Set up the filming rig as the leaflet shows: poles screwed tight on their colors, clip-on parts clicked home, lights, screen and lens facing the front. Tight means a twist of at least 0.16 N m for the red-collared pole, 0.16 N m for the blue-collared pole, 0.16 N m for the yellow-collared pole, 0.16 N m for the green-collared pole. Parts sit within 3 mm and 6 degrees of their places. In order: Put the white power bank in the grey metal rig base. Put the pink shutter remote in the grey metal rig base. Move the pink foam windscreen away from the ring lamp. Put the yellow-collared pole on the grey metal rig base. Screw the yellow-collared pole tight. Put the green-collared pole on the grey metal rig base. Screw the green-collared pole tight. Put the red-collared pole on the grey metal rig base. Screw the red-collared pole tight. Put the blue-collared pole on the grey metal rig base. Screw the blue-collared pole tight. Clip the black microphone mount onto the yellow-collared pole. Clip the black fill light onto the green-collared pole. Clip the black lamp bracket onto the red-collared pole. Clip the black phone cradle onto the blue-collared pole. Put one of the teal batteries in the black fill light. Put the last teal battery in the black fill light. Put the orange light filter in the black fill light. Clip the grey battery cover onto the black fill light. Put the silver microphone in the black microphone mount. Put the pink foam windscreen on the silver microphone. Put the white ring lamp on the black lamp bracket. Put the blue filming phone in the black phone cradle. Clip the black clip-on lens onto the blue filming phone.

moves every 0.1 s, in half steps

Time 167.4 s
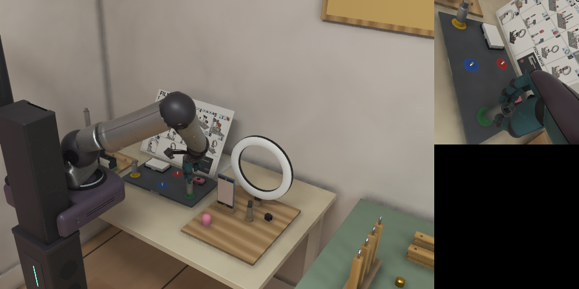C528 R476733622500600500479500598018t517529624i524561625m507563625r490540564l479539558e474622531

Rt500516496i499494498m499492497r500500497l501501497
Rt500518495i498493498m499491497r500500497
R500498500500520500500t501520494m499490496r500500497l500500498
R498498501500562500500r500500497l500500498
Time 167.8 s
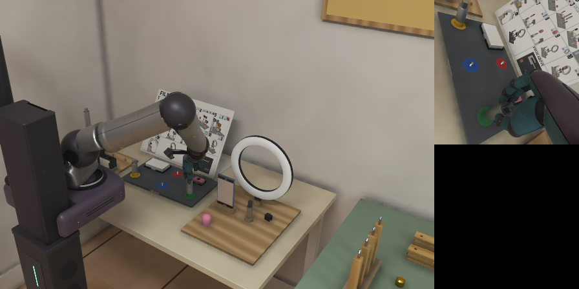C528 R476733622500600500479500598017t517529624i523560625m506562625r490540561l479540555e474621532

R499500503500602500500i499492497l500500498
R499500503500626500500t501517494i499493497m500491496r500501497l500501498e428384661
R500498500499632498500t501520494l500501498
R501498497498630496500t502521493e411430681
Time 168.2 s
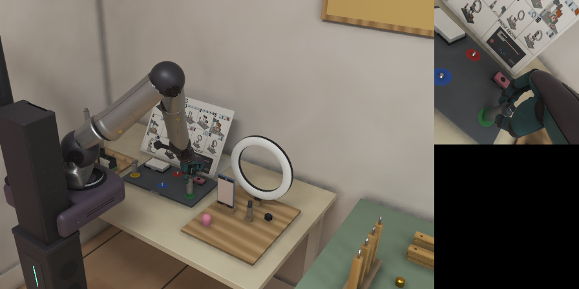C528 R476733622498600500545501589017t515529624i523559624m506562625r490541557l479541552e464604554

R503496496498626496500r499501499l500501499
R502496495498620496500t504521494
R503496496498616496500e429490620
R501496497498616496500t503520494m499490496r500502499
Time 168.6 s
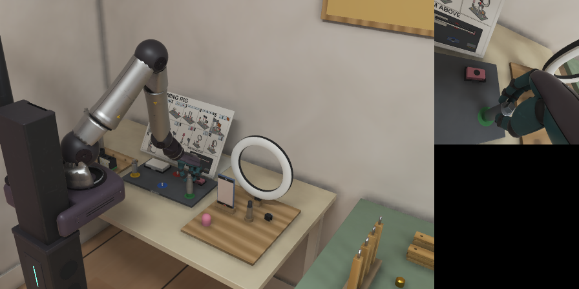C528 R477733622499600501593500537017t516529624i523560624m506562625r490542556l478542551e451598579

R501496497497616499500e467514576
R500498496497620499500
R498498496498626501500
R495498496498608501500
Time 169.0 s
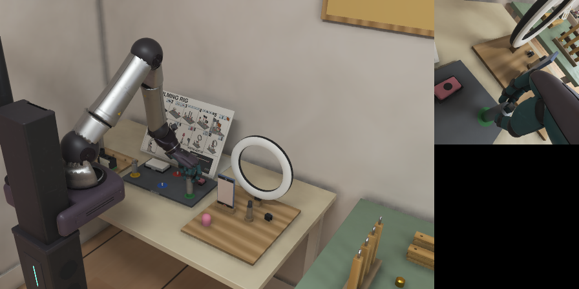C528 R477733622501600501595499468017t517529625i523560624m505562625r490543556l478542551e447602591

R494498496498568501500
Rt500510497i499497499m500495498
Rt500499500i500499500m500499500
Rt499497500i500501500m500502500
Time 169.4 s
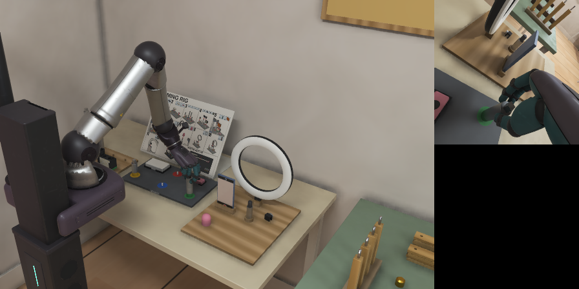C528 R477733622501600500581499442018t518529624i524562625m505563626r490543556l478542551e448604593

Rt499495500i500503500m500504500
hold
hold
hold
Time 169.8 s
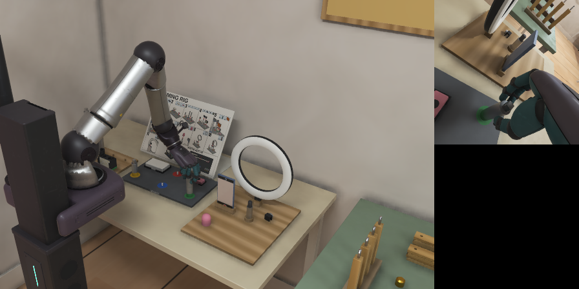C528 R477733622500600499581499442026t517525624i524565625m505566626r490543556l478542551e448604593

Ri500500499
R502500499500478500500
R503500501500434500500
R503500501500398500500
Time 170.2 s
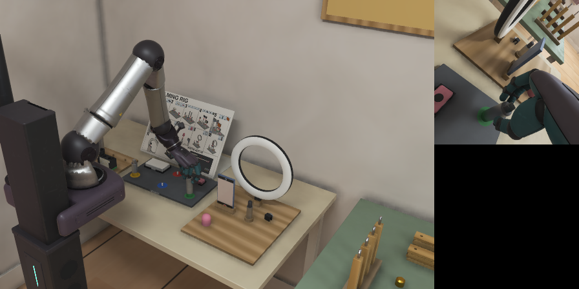C528 R477733622501600499592499460026t517524624i524565624m505567626r490543556l478542551e447603592

R497498499500382500500t499501500i500501501m500501500r500499502l500500502e492468459
R495498498501382502500i500502501r500498506l501498505
R494500496501384502500t499501500i500502501m501501500r500498504l500499503e539488419
R494500496501386502500t499501500r500498506l501498505e559498400
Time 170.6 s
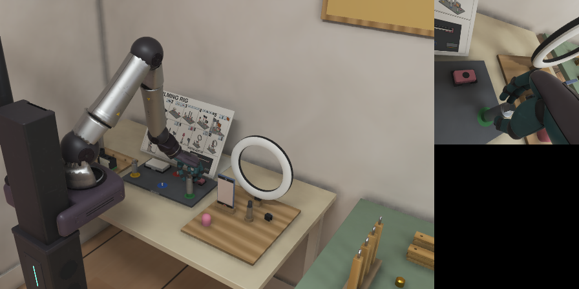C528 R477733622500600499598500520027t516525624i524567625m506568626r490541560l478540555e448599584

R495500496501384502500r500499505
R495498498503380501500l501499504
R495500498503376501500r500500502l500500502
R495500496503370501500r500500501
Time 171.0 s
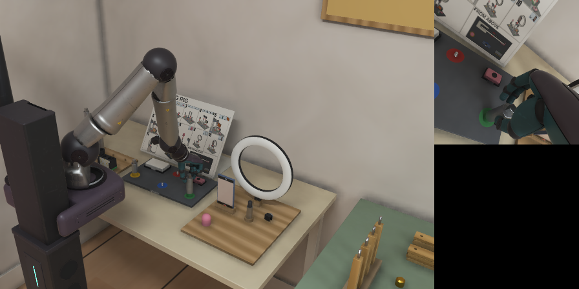C528 R476733623500600500554501584027t515526624i524567625m506568626r490540565l479539559e459601564

R499500494503368501500
R504496491502366499500e582628314
R509494491504394498500
R510494493504436498500
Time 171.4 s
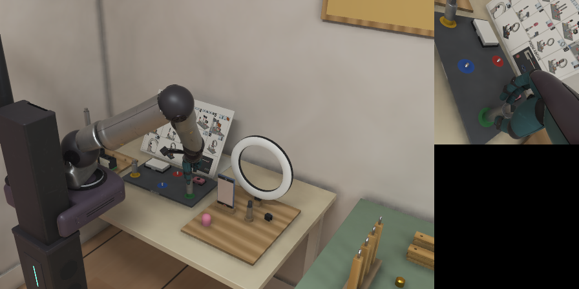C528 R476733622500600499485501599027t515526624i524567625m506568626r490540566l479539559e473618535

hold
hold
hold
hold
hold
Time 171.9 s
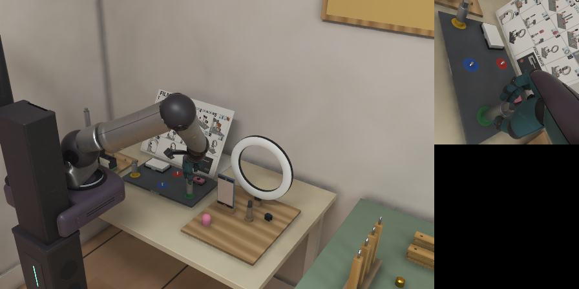C528 R477733622500600500479500598027t515526624i524567625m506568626r490540566l479539559e474623531

R497500499t500505500i500496500m500494500
hold
Rt500502500i500496500m500494500
Rt500499499i500496500m500499499
Ri500496500
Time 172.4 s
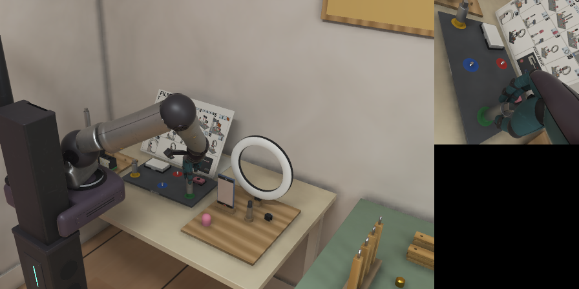C528 R476733622500600500479500598021t515527624i524562625m506563626r490540566l479539559e474623531

Rt500503499i500501500m500498499
Rt501515497i499496499m500492498r500500499l500500499
Rt502527492i498490496m499487495r500500497l500500497
R497498499500504500500t503533487i498485494m499483492l501500497
R498498501500528500500r500500497
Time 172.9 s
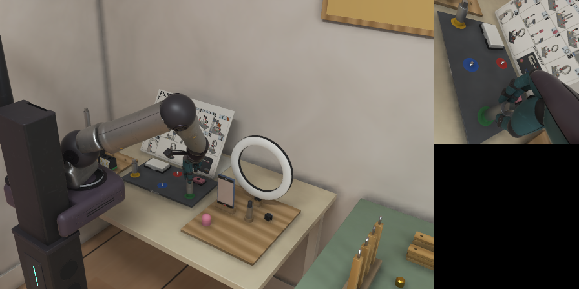C528 R476733622500600500481500598016t515530624i524560625m507562625r490540563l479539557e474623531

R496498502500556500500m499483492r500500497l501501498
R496498502500576500500l501501498
R496498502500582500500r500500497l500500498
R498498501500584500500l500500498
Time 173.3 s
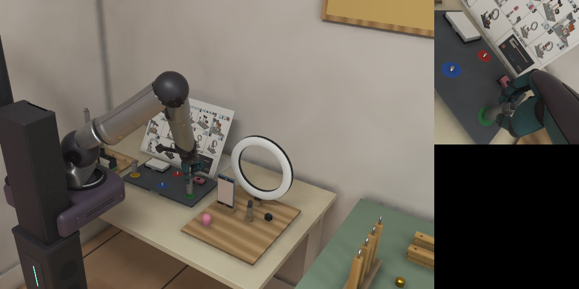C528 R476733622499600500523500597016t514530624i524559624m506562625r490540560l479540554e469611542

R498498501499586498500t505531487r500501497l500500498
R500498500499586498500e441448630
R500498500499586498500m499482492r500501498l500501498
R502498499499586498500
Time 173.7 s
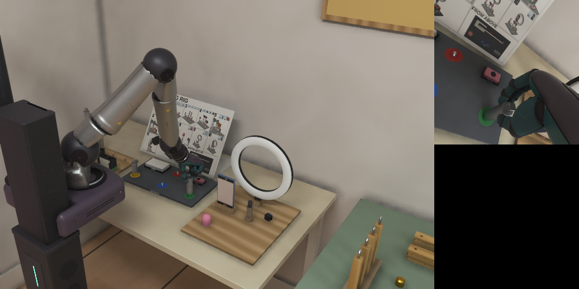C528 R476733622499600501567500574015t512530624i524558624m506563626r490541557l479541552e460601563

R502498499499586498500i497489496r500501499
R501498497499586498500t509530488i497490496l500501499e439488599
R501498497499586498500
R503498496497588499500t513529489i498492497m499482492r499501499e453500574
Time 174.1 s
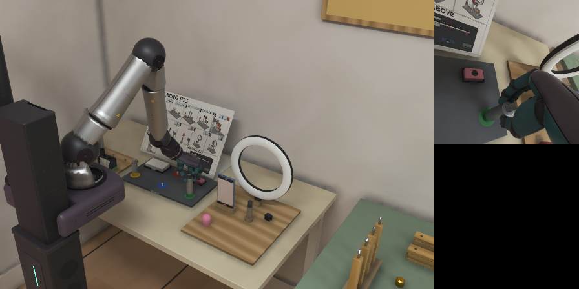C528 R476733623500600501595500533015t507531623i523557624m506563626r490542556l478542551e450598580

R502498495497582499500t515528489
R499498494498560501500t516527490
Rt516526490i498494497r500501500
Rt516525491i498495498m498481491
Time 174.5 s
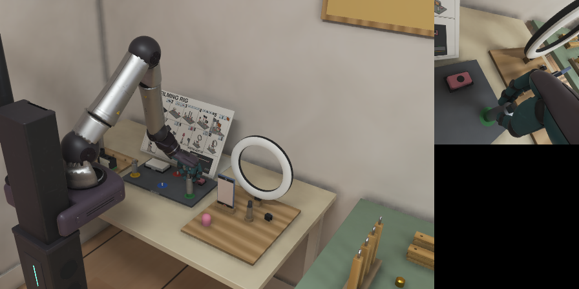C528 R477733623500600501600500501010t520535623i523556623m507564627r490543556l478542551e445599588

Rt508523491m498480490
Rt497516494i499494498m498478489
Rt493512495m498485493
Rt493514494i499492497m497484493
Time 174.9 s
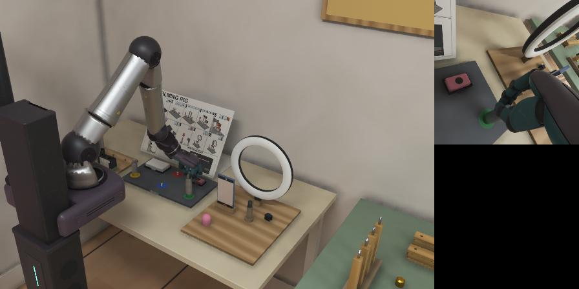C528 R477733623500600500600500500000t525544620i522555623m508561626r490543556l478542551e445599588

Rt493513495i499493498m496485494
R496500493t495510496i499495498m498487494l500500501
Rt493498501i500503501m499495497r500500503l501499503
Rt491484504i501512502m500506499r500496506l501498507
Rt490480504i501515502m500509499r500496507l501497506
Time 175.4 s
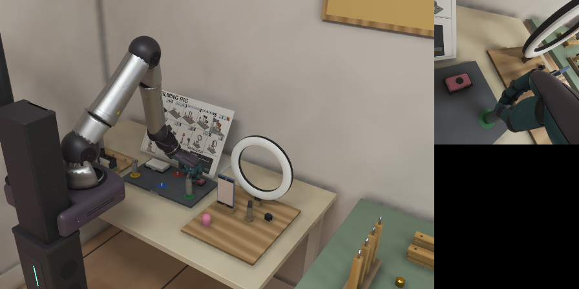C528 R477733623500600500600500500003t525542621i523559624m506563626r490542559l479541554e445599588

Rt489477503m500509499r500498506l500499505
Rt489483501m500505500r500501503l500499502
Rt496494500r500500502l500500502
Rt500501500r500500502
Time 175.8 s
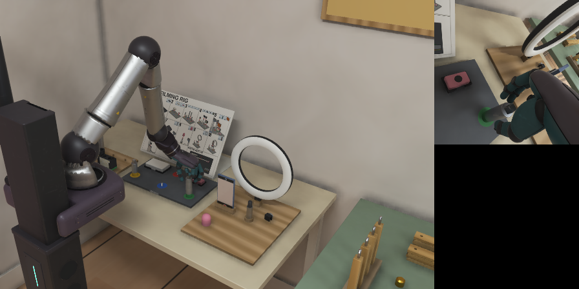C528 R477733622500600500600500500037t513519624i523570626m507571625r490540565l478539559e445599588

R500498500500480500500t502504500r500500501
R498498496500444500500e521494462
R499498494500412500500t501502500e547498426
R496500493500392500500t501501500
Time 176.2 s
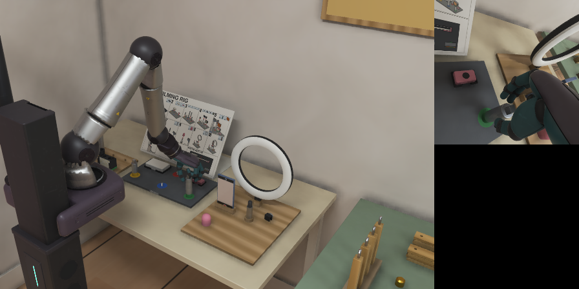C528 R477733622500600499597500526033t514523624i523570626m507571625r490540566l478539560e448598583

R496500493502386499500
R495500494503408501500
R496498493503444501500
hold
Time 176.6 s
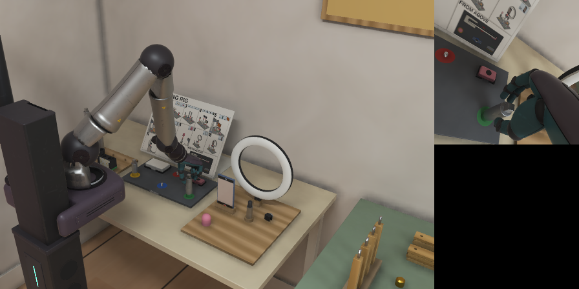C528 R476733621500600500569500572033t515523624i523570626m507571625r490540566l478539560e457600567

hold
hold
R498498501500500500500
hold
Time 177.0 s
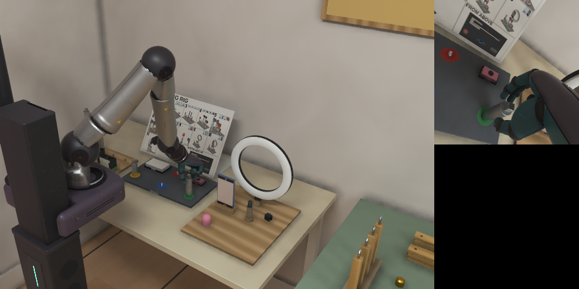C528 R476733621500600500567500575033t515523624i523570626m507571625r490540566l478539560e458600565

hold
R499500498
hold
hold
Rt500507500i500492500m500493500
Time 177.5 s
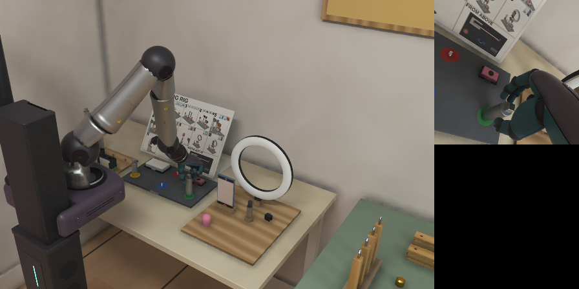C528 R476733621500600500567500575032t515523624i523570626m507571625r490540566l478539560e458600565

R499498498t500512500i500488500m500488500
Rt500506500i500496500m500494500
Rt501508497i500497498m500498498r500500499l501500499
Rt502520492i499493496m499494495r500500497l501500497
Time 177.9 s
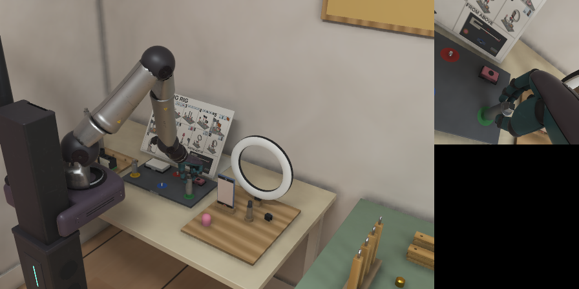C528 R476733621500600500567500575019t515529624i523562625m507564625r490540565l479539559e458600565

Rt503531487i498487495m499488494
R500498500500506500500r500500497l501500497
R502496499500530500500i498486495m499487495r500500497l501500497e482494532
R502496499500556500500t504529488
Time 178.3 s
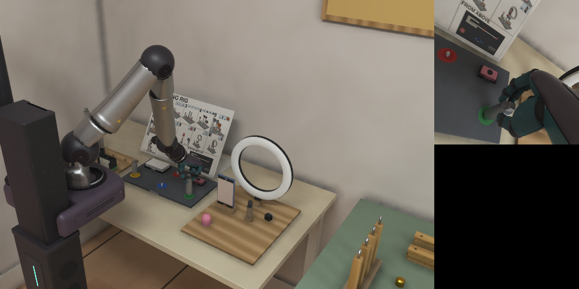C528 R476733621499600500573500568016t514531624i524561624m506563624r490540561l479539555e457600567

R502496499501576497500r500500497l500500498
R502496499499584498500i498488496r500501497l500500498e451492584
R503496496499586498500
R502496495499580498500t511530488i498491497m500486494r500501498l500501498
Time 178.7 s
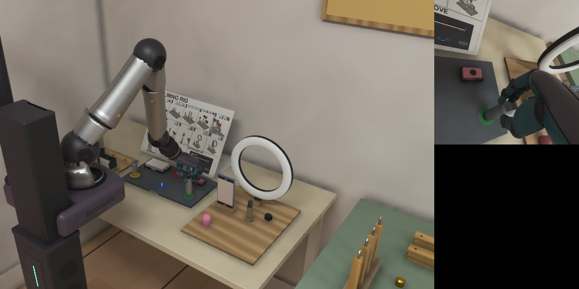C528 R476733622500600501596500527014t507532623i524558624m505564625r490540558l479539553e450599580

R502496495499556498500
Rt516529488m500485493r499501498
hold
Rt520528488i497491496m499483492r500501499l500501499
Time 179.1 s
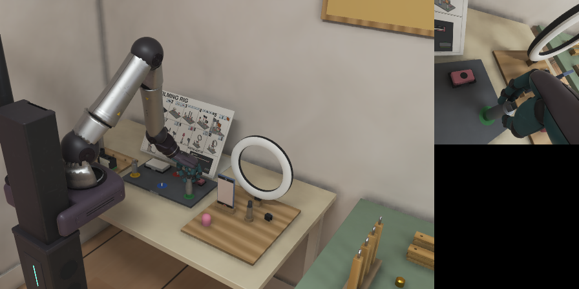C528 R476734622500600500599500511013t505533622i525557624m506565625r490542556l478541551e448599585

hold
Rt518527489m499483493r500501500
Rt510513496i498496498m500492497
Rt499500500i500501500m500501500r500499500l500499501
Rt500498500i500503500m500502500r500499500
Rt500496500i500504500m500504500
Rt504489500i501511500m500510500r500499502l501500502
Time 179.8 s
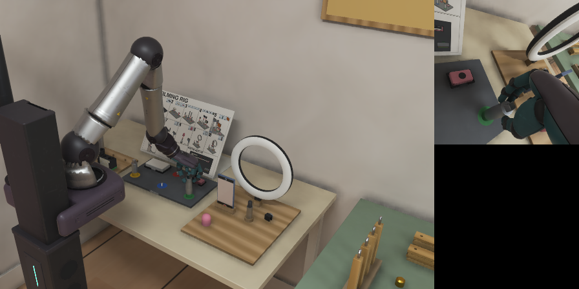C528 R476733621500600500600500510020t505530623i525562624m507568625r490541557l478540552e447599585

Rt507488501i499513501m500507500r500499504
Rt508493501m500502500l501499505
Rt506498501i498504501r500500506l500499503
R499494498i499500500m500499500
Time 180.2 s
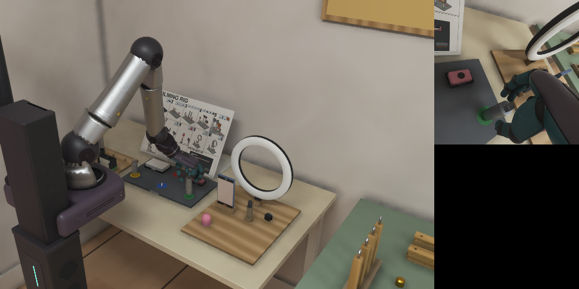C528 R476733621500600500600500509039t513520624i524574625m507573625r490540561l479539556e447599585

R499486498l500500502
R499472498t501500500r500500502
R499462498
R499458498r500500501l500500502
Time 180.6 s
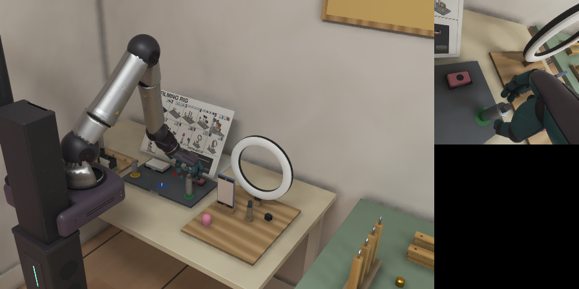C528 R476729621500600500600500509038t514520624i524573625m507573625r490540565l479539558e445596583

R499458498
R499462498
R499470498
R499480498
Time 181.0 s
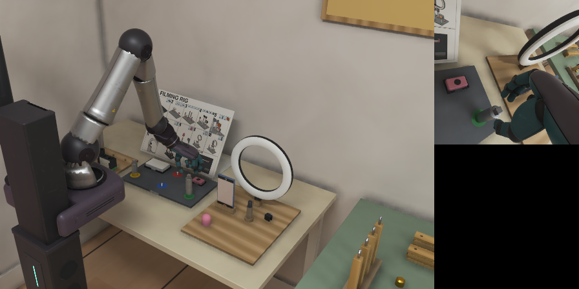C528 R476723621500600500600500509038t515520624i524573625m507573625r490540566l478539559e440591580

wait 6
R501498497
hold
hold
hold
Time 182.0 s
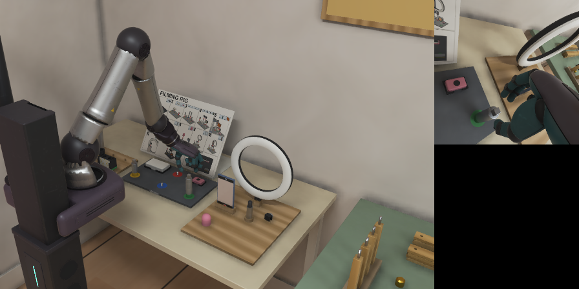C528 R476722621500600500600500509038t515520624i524573625m507573625r490540566l478539559e439590579

R487498509t500497500i500503500m500503500
R471496522
R451494536505498497500
R436490546511496495500
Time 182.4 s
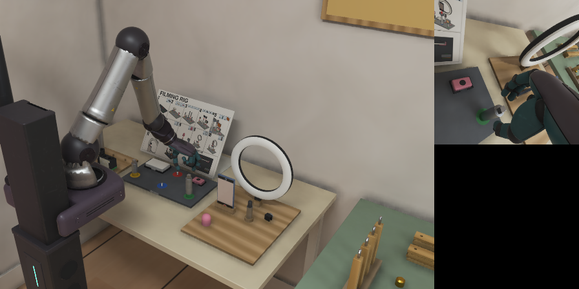C528 R472721624501600501600499510044t514517624i524576625m507576625r490540566l478539559e438590581

R422488558516494492500
R411486568522492491500
R405488574525492492500
R399488575527490491500e481514541
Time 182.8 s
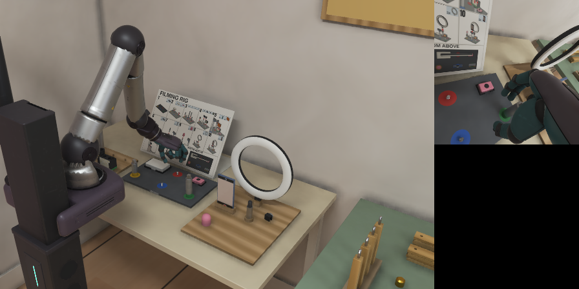C528 R458719636506599512599493513044t514517624i524576625m507576625r490540566l478539559e433591586

R399488575526490493500e482516543
R400486576526488493500e481518546
R401486578523488497500
R401486578519488497500
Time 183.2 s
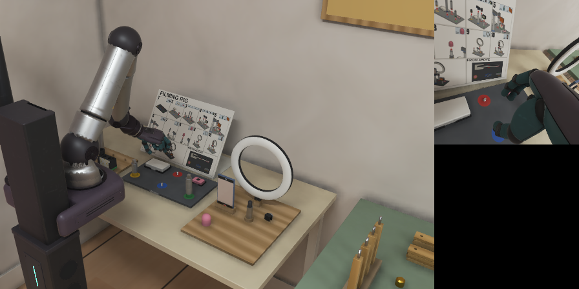C528 R441717650508596527597486518044t514517624i524576625m507576625r490540566l478539559e430594594

R401486578517488498500
R401486578512488498500
R401486578511488499500
R401486578506488499500
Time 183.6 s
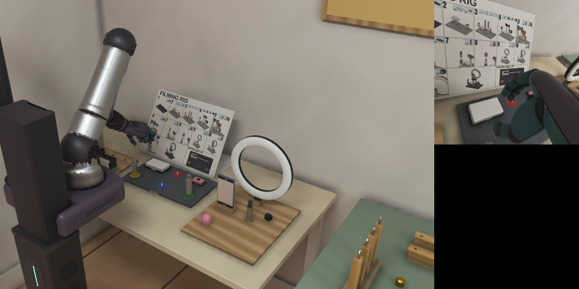C528 R424715665508593535596483524044t514517624i524576625m507576625r490540566l478539559e424597602

R401486578506488499500
R403484577504488498500
R403484579501488497500
R402484580496488497500
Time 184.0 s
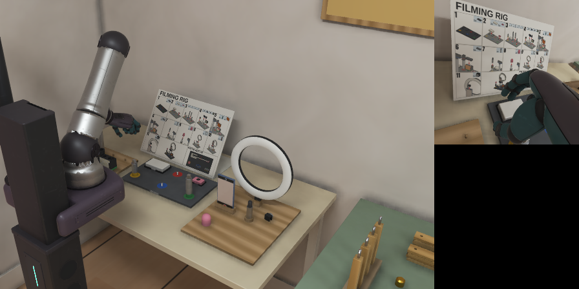C528 R407712679506592538594482530044t514517624i524576625m507576625r490540566l478539559e417602610

R401484583487490497500e465540545
R401484583479490499500e466546547
R404484581471490501500e467554549
R410486578463492503500
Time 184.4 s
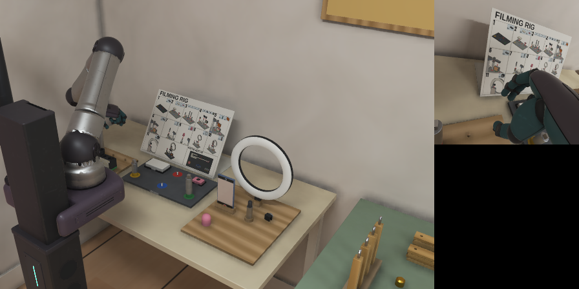C528 R390710694505596528592484537044t514517624i524576625m507576625r490540566l478539559e411609618

R416490573462492504500
R424498566463494506500
R438506554471494506500
R450512544479496504500
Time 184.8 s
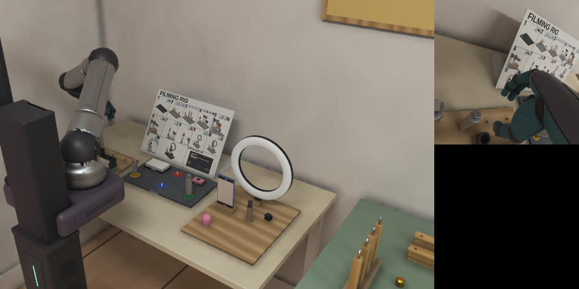C528 R378710704502600508590495542044t514517624i524576625m507576625r490540566l478539559e404621627

R467518528488498504500
R480522517495498503500
R489516505
hold
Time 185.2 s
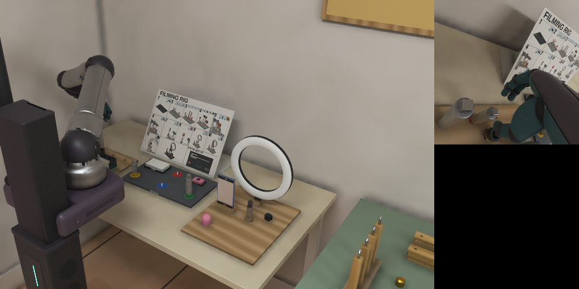C528 R371713709500600500590500544044t514517624i524576625m507576625r490540566l478539559e399628630

R499500498
hold
hold
R503510496
R503522496499500498500
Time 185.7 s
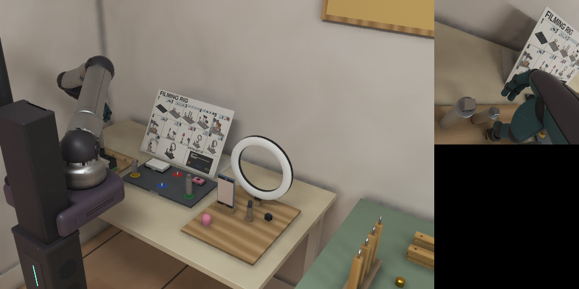C528 R371715709500600500590500544044t514517624i524576625m507576625r490540566l478539559e399628630

R504536495
R504542498
R501544497
R501540497
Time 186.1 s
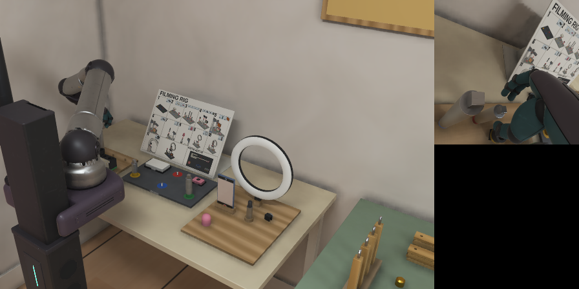C528 R372722709500600500590500544044t514517624i524576625m507576625r490540566l478539559e399632632

R498534496
R501526497
R501516497
hold
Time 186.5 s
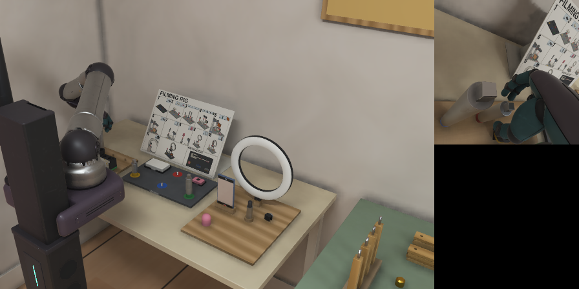C528 R372727709500600500590500544044t514517624i524576625m507576625r490540566l478539559e398635633

hold
Rt501505500i500496500m499495500
hold
Ri500496500
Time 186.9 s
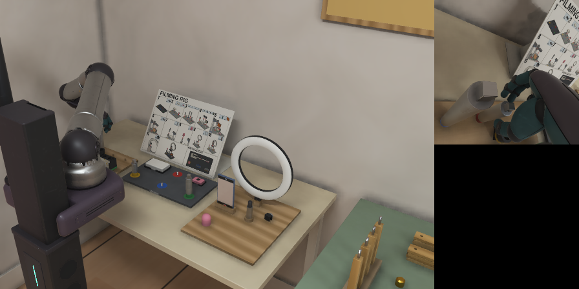C528 R372727709500600500590500544036t515521624i524573625m506572625r490540566l478539559e398635633

Rt500504500i500496500m500496500
Ri500496500m500496500
Rt500503500i500496500m500496500
Rt500503500i500496500m500496500
